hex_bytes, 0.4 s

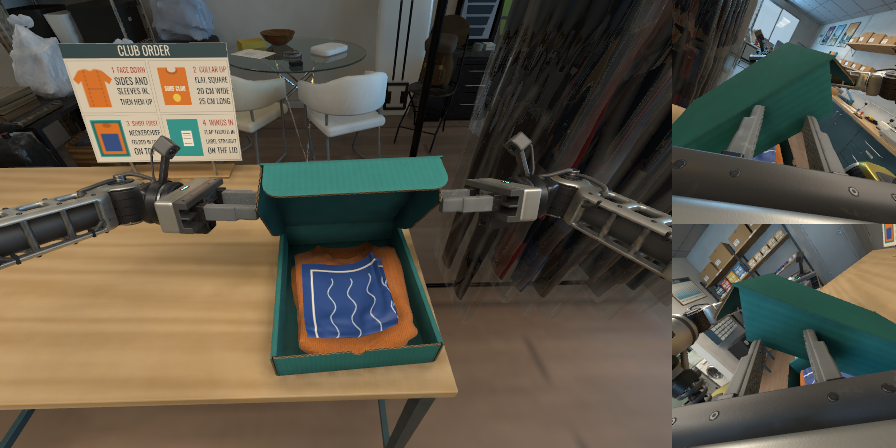R 156 274 356, -99 -5 -14, -15 43 89, 44. L -120 276 349, 99 -4 -9, -10 -27 -96, 44. Base. Head 0 42. Camera 1307, 0 67 74, 100 0 0

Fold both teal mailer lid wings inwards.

7897BD80A77C7EF9F299579185E8278AC8286AB998800800800800800
